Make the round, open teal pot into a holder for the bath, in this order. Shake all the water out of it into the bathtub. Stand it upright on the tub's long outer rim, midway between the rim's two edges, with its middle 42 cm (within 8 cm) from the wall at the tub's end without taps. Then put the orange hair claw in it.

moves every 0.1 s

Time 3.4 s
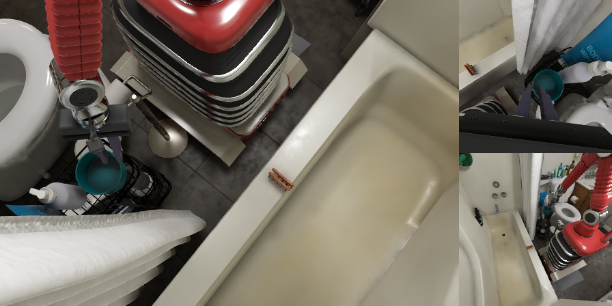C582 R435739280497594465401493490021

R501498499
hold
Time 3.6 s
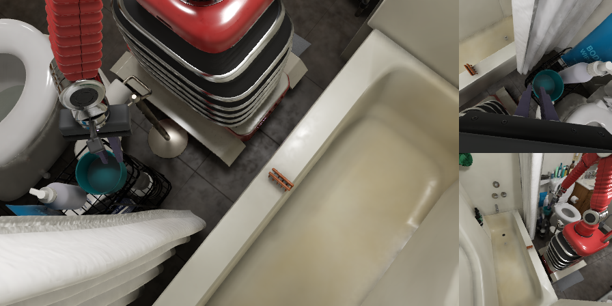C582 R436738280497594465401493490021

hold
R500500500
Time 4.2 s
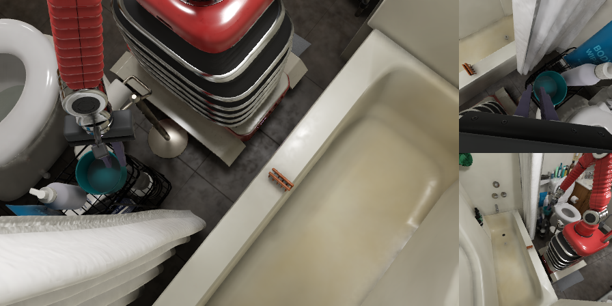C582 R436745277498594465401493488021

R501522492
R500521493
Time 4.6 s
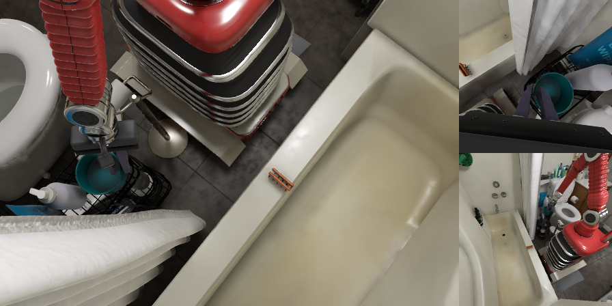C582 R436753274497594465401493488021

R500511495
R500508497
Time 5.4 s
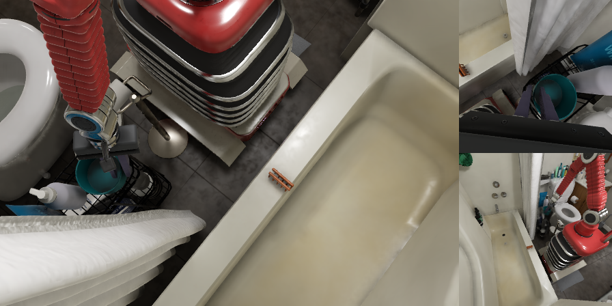C582 R436757273498594465401493488021

hold
hold
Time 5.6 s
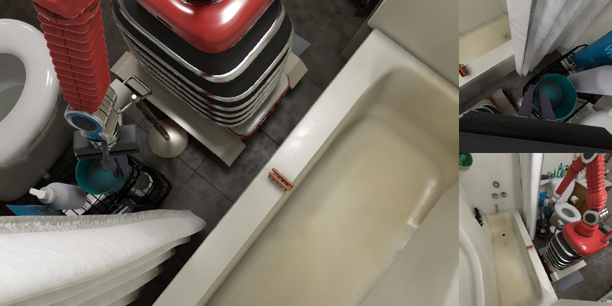C582 R436757273498594465401493488009

hold
hold
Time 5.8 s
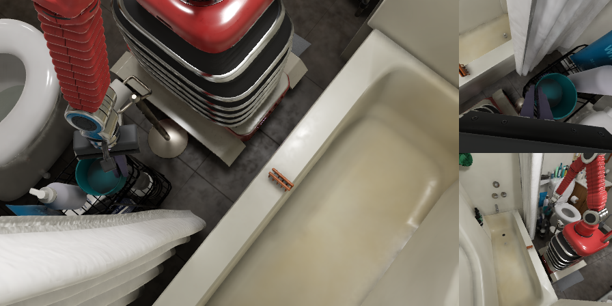C582 R436757273498594465401493488007

hold
R500498500
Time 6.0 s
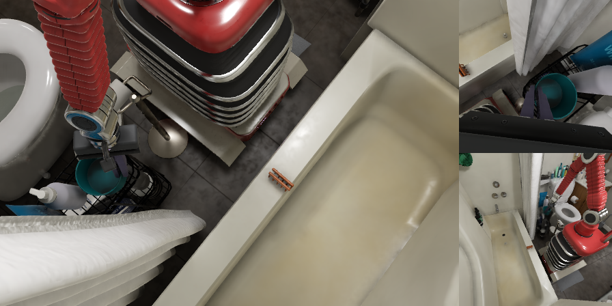C582 R436757273498594465401493488007

R500491500
R500481499
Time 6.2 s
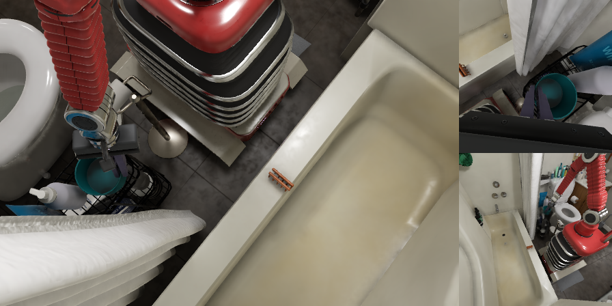C582 R436754273498594465401493488007

R500474499
R500470500
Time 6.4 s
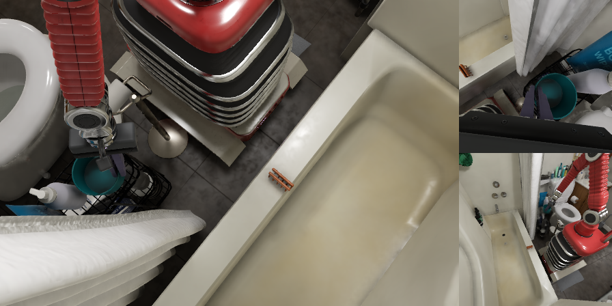C582 R436749273498594465401493488007

R499468501
R499467501
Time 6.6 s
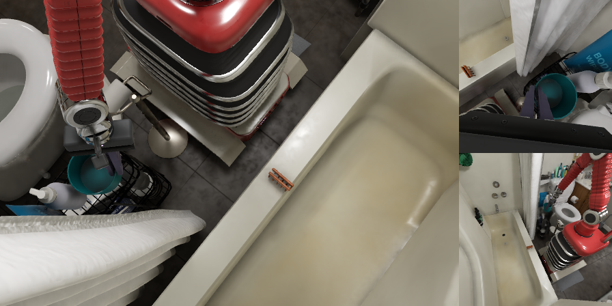C582 R436742273498594465401493488007

R499470500
R499474499
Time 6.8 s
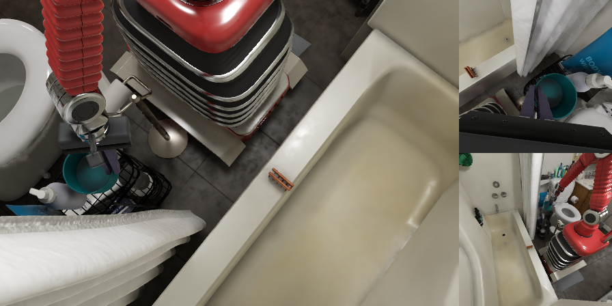C582 R436736273498594465401493488007

R500481499
R500490500
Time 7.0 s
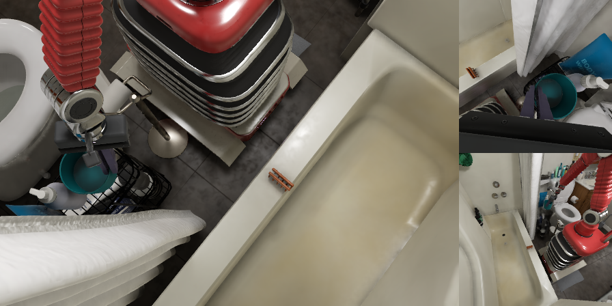C582 R436733273498594465401493488007

hold
hold
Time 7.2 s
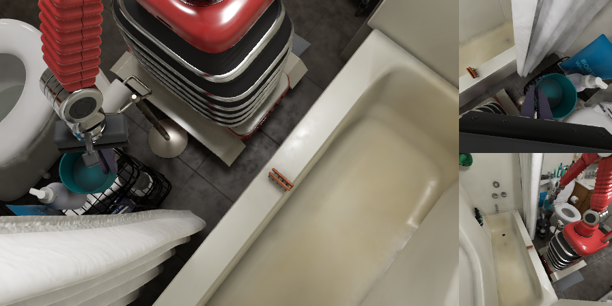C582 R436733273498594465401493488007

hold
hold
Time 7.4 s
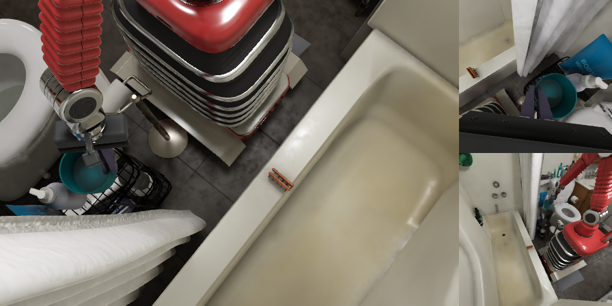C582 R436733273498594465401493488007

R509491507500499500500
R520482515499498500500
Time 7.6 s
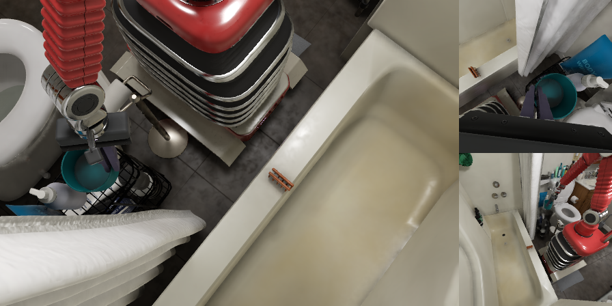C582 R439731275498594465401493487007

R531472523499497499500
R539466527499496498500
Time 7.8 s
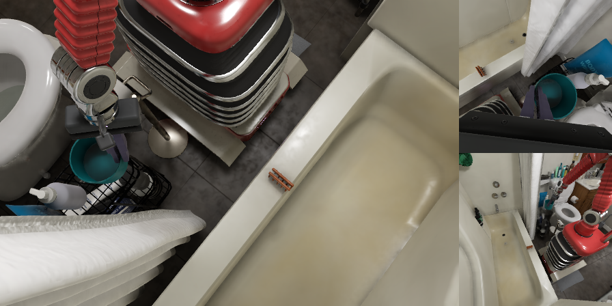C582 R446725280500593464401494485007

R548465527499494498500
R555468524499491498500
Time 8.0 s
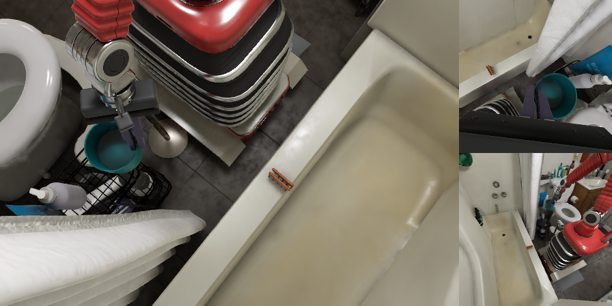C582 R456718286502593463402494480007

R562476517500489498500
R566484509501487498500
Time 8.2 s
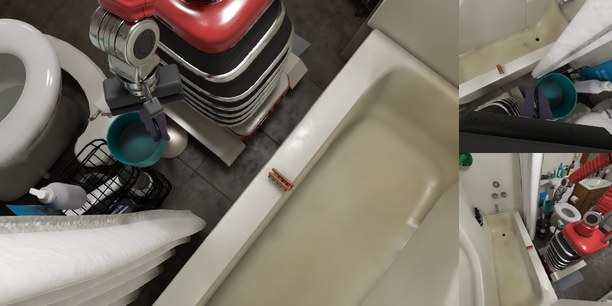C582 R470714289506593464404495472007

R568495498502486499500
R568504489502485500500
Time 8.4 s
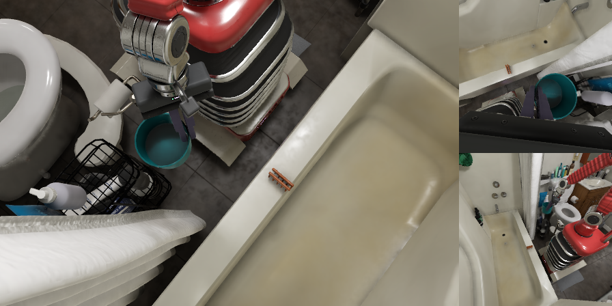C582 R484713288509594466407495463007

R567511482502487501500
R565514478501488501500
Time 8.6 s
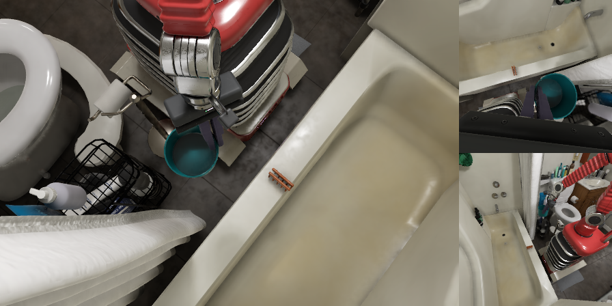C582 R497716284510594468411494455007

R564516477500490501500
R563518477499491500500
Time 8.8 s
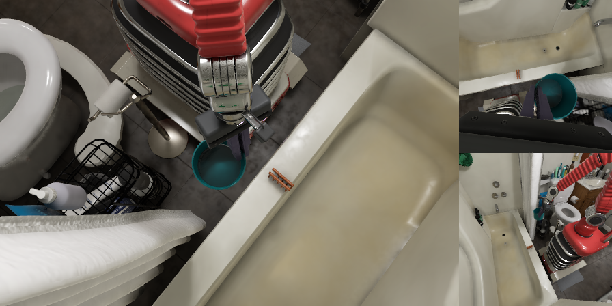C582 R510720279511594469415493449007

R563521477499492500500
R563523478499493500500
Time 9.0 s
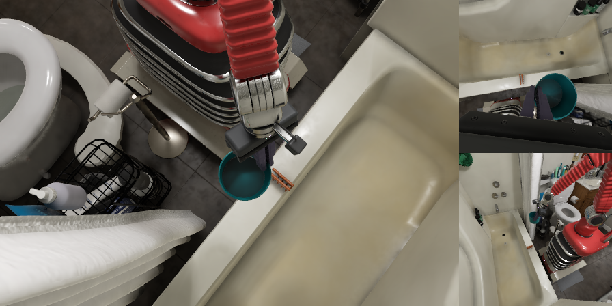C582 R523725274512594469418493444007

R562525479499493499500
R561528481499493499500
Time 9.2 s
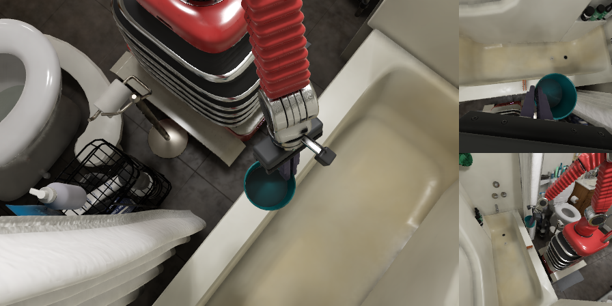C582 R536730270514594470420493440007

R560530482499494499500
R560532483499494499500
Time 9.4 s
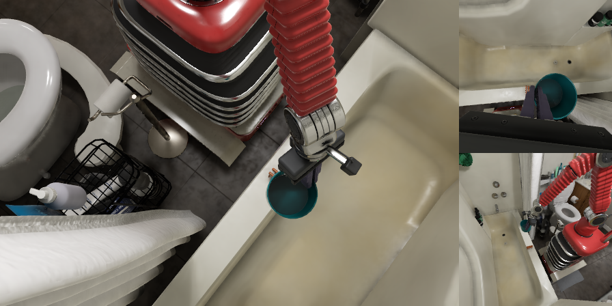C582 R548737266515594470423492437007

R559533483499493499500
R559533483499493498500
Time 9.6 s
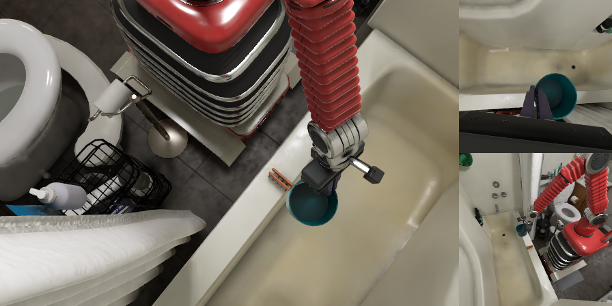C582 R561744262517594471426492433007

R560532483497497495500
R560531481496502492500
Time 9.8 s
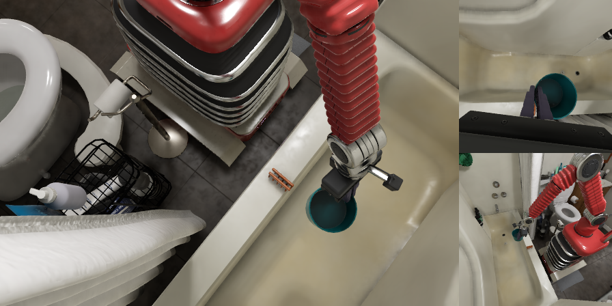C582 R573751259521593469426494432007

R562529479494509486500
R563526477493514481500
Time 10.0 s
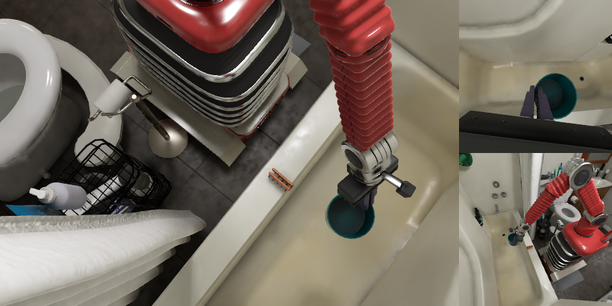C582 R586757254528589464421499439007

R562522476493518476500
R560519475494521472500
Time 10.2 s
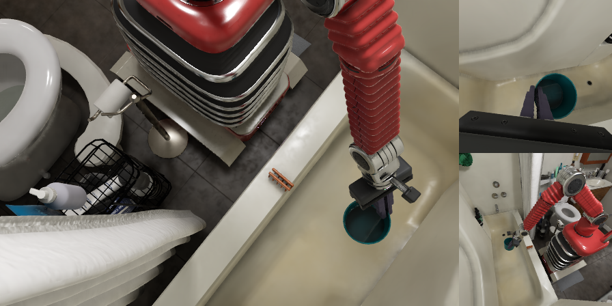C582 R599761249537581455414511450007

R555515478495521469500
R546511479497519468500
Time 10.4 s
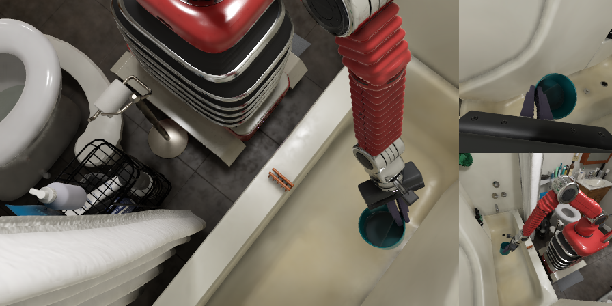C582 R610765244546570446412530463007

R536505481499518467500
R528501483500517467500
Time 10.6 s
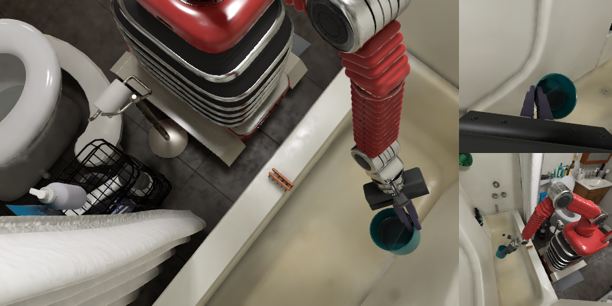C582 R617766240554558440417550474007

R518498486501515466500
R510495489502514466500
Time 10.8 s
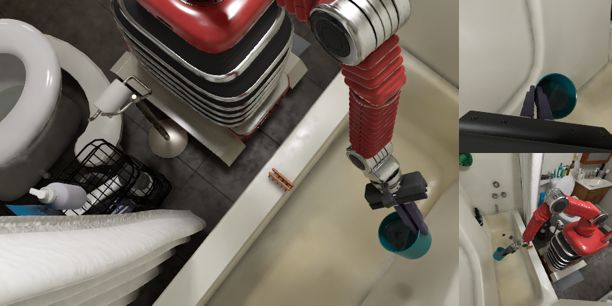C582 R620765237560545434430569483007

R502492492502512465500
R496489494503511465500
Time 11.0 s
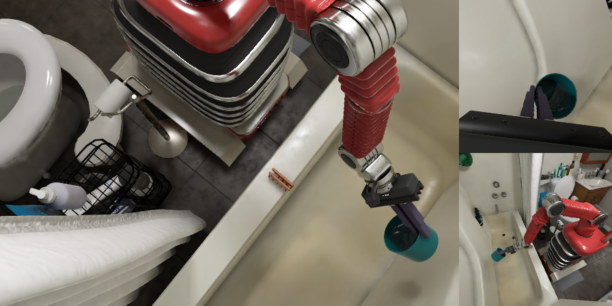C582 R620764235564531429448585489007

R490484495503509464500
R486479496503507464500
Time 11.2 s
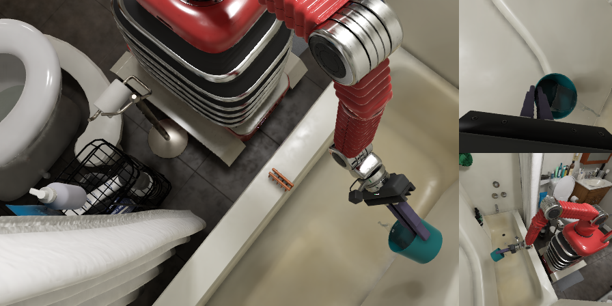C582 R618760234565515426471596494007

R484475497504505464500
R484471498504503464500
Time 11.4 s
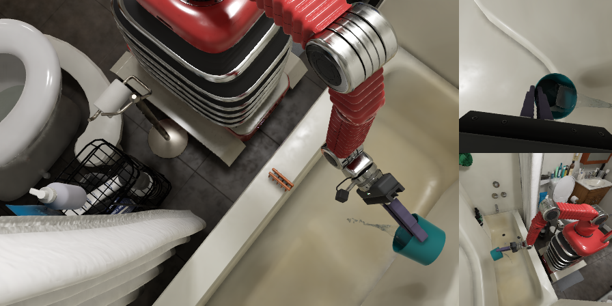C582 R615755234565501424497600498007

R484470498503501464500
R484472499502498464500
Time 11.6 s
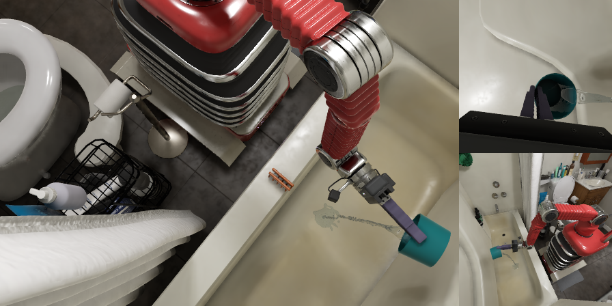C582 R612748233563485424523597500007

R485476499502496465500
R486480499501495468500
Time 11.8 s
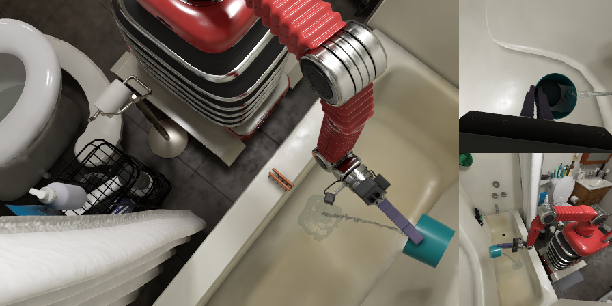C582 R609744233560471426546589503006

R488487499501494472500
R490493499500494476500
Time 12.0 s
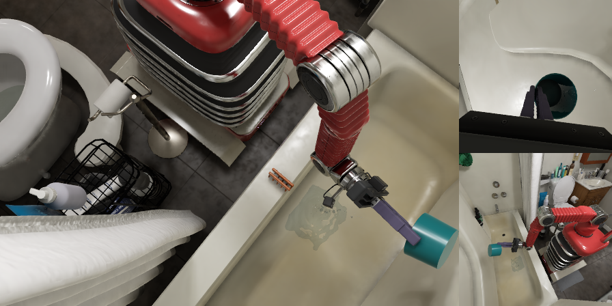C582 R606742233557460428562578506006

R493497499500495482500
R494499499500496487500
